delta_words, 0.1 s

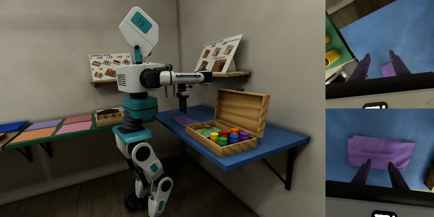R 139 352 1306, 0 100 -1, 33 -1 -94, 54. L 53 257 1549, 0 100 0, 99 0 13, 60. Base. Camera 1234, -2 23 97, 100 8 0

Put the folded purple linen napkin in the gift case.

R tipaway 0 open 3 L up 1 tipaway 0 B500500500
